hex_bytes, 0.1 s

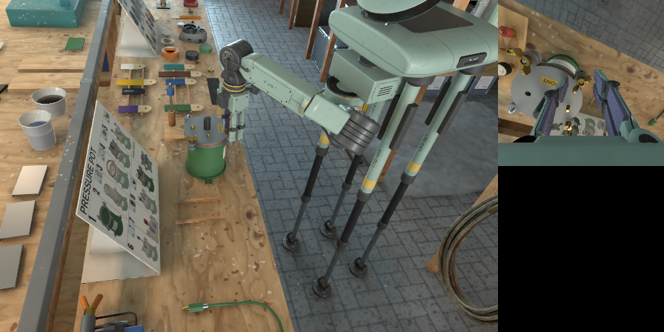R 14 693 911, 1 100 0, 55 -1 -84, 44. Base. Camera 879, 7 67 73, 100 -10 0

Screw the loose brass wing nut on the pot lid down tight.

8028017FA7FC80555BA27800800800
